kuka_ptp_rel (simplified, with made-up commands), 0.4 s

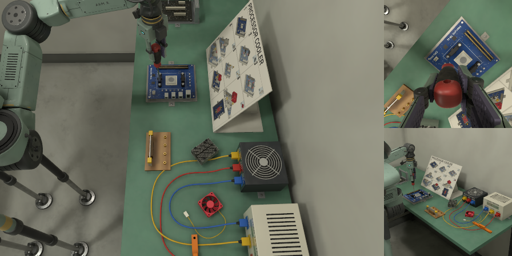R joints -92 111 79 87 -112 -100 47, 600 370 1001, 1 -1 -100, 73 69 0, 31. Torso joints 611. Camera 668 -338 1745, 5 48 -87, 100 -4 3

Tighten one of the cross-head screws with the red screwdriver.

PTP_REL {A1 0.03, A2 -0.01, A3 -0.02, A4 0.34, A5 0.37, A6 -0.04, A7 -50.12}
GRIP(22.5)
